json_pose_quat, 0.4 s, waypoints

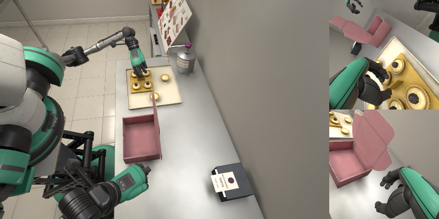R 408 -248 176, 1 9 -100, 86 50 5, 38, tips 15 20 124, 24 73 125, 6 74 125, -10 40 66, -22 39 60. L 467 351 70, 27 -7 -96, 1 100 -7, 22, tips 15 -29 124, 24 -66 125, 6 -65 125, -10 -41 66, -21 -39 59. Base. Camera 470 -378 740, 11 56 -82, 99 -16 3
{"right": {"position": [0.408, -0.248, 0.176], "rotation": [0.018, -0.498, -0.866, -0.040], "gripper": 0.038, "thumb": [0.015, 0.020, 0.124], "index": [0.024, 0.073, 0.125], "middle": [0.006, 0.074, 0.125], "ring": [-0.010, 0.040, 0.066], "little": [-0.022, 0.039, 0.060]}, "left": {"position": [0.467, 0.351, 0.070], "rotation": [0.136, 0.002, 0.990, -0.034], "gripper": 0.022, "thumb": [0.015, -0.029, 0.124], "index": [0.024, -0.066, 0.125], "middle": [0.006, -0.065, 0.125], "ring": [-0.010, -0.041, 0.066], "little": [-0.021, -0.039, 0.059]}, "base": [0.000, 0.000, 0.000]}

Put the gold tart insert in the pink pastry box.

{"right": {"ring": [-0.010, 0.040, 0.067], "little": [-0.021, 0.039, 0.060]}, "left": {"position": [0.467, 0.350, 0.038], "rotation": [0.136, -0.002, 0.990, -0.034], "thumb": [0.015, -0.028, 0.124], "index": [0.024, -0.065, 0.125], "middle": [0.006, -0.065, 0.126], "ring": [-0.010, -0.040, 0.066], "little": [-0.021, -0.039, 0.060]}}
